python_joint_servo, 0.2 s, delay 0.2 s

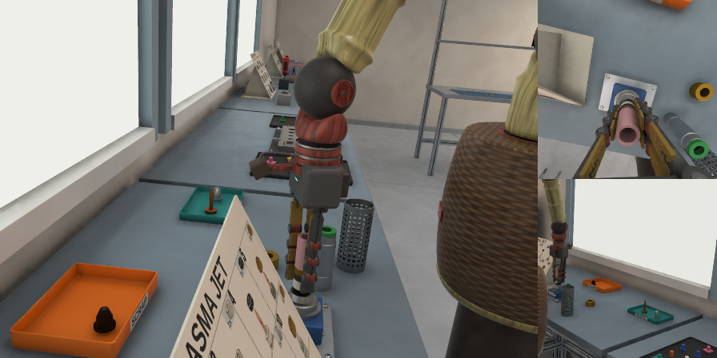R joints -44 27 39 86 0 28 -162, 430 387 105, 0 -1 -100, 44 -90 0, 29. Torso joints 347. Camera 349 1022 460, 21 -92 -31, -97 -25 8
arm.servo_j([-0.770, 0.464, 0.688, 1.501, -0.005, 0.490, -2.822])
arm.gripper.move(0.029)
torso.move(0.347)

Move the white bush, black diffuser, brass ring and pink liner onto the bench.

arm.servo_j([-0.769, 0.459, 0.686, 1.503, -0.005, 0.494, -2.822])
arm.gripper.move(0.000)
